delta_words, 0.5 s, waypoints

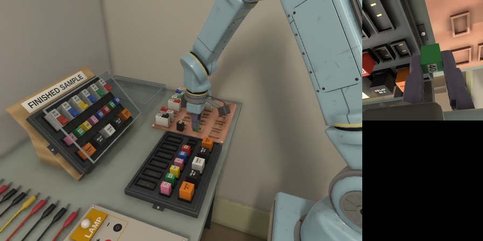R 49 431 605, 0 100 0, 42 0 91, 20. Base. Camera 1351, 1 57 82, 100 -1 0

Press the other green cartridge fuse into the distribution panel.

R left 3 up 4 near 27 ccw 41 close 10
